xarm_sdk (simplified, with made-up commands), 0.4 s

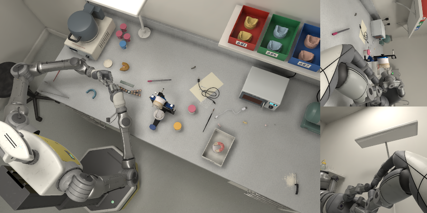R 558 75 221, 35 91 -21, 46 3 89, 0, tips 18 40 122, 20 63 124, 7 49 69, -11 46 61. L 563 82 219, -37 -89 27, -78 46 43, 0, tips 16 -38 134, 18 -60 135, 7 -49 68, -11 -47 60. Base. Camera 382 -651 1599, 17 28 -95, 62 -78 -12
right.set_servo_cartesian([557.6, 74.7, 220.6, 103.3, -23.9, 153.6])
right.set_gripper_position(0)
right.move_thumb(18.0, 40.1, 122.1)
right.move_index(19.6, 63.4, 124.1)
right.move_middle(7.0, 48.8, 68.8)
right.move_ring(-11.0, 45.9, 61.0)
left.set_servo_cartesian([562.6, 81.8, 218.8, 57.1, -59.6, 6.3])
left.set_gripper_position(2)
left.move_thumb(16.4, -37.6, 133.9)
left.move_index(18.2, -59.5, 135.3)
left.move_middle(6.9, -48.5, 67.8)
left.move_ring(-10.7, -46.8, 60.1)
base.move(0.0, 0.0, 0.0)

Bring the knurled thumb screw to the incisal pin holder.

right.set_servo_cartesian([557.7, 74.8, 220.6, 103.3, -23.9, 153.6])
right.set_gripper_position(81)
right.move_thumb(16.9, 33.0, 122.2)
right.move_index(18.0, 69.5, 124.1)
right.move_middle(7.0, 47.0, 78.0)
right.move_ring(-11.0, 43.7, 69.1)
left.set_servo_cartesian([562.5, 81.6, 218.7, 57.2, -59.6, 6.3])
left.set_gripper_position(0)
left.move_thumb(17.1, -47.7, 131.1)
left.move_index(19.4, -50.3, 132.0)
left.move_middle(6.9, -48.5, 67.6)
left.move_ring(-10.7, -46.9, 60.1)
base.move(0.1, -0.2, 0.0)
